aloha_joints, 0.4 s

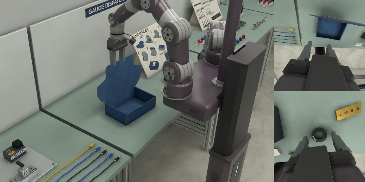R joints 60 93 8 34 15 42 -73, 367 -643 29, 18 2 -98, 5 -100 -1, 80. L joints -10 9 34 86 3 49 4, 456 110 367, 3 -4 -100, -7 -100 4, 52. Torso joints 881. Base. Camera -586 1309 1174, 52 -67 -53, -79 -62 2
[-0.172, 0.164, 0.588, 1.495, 0.047, 0.855, 0.073, 0.55, 1.046, 1.619, 0.132, 0.588, 0.255, 0.739, -1.275, 0.86, 0.881, 0.000, 0.000, 0.000]

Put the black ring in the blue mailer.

[-0.172, 0.165, 0.588, 1.495, 0.046, 0.856, 0.074, 0.55, 1.041, 1.712, 0.083, 0.514, 0.249, 0.759, -1.260, 0.86, 0.881, 0.000, 0.000, 0.000]
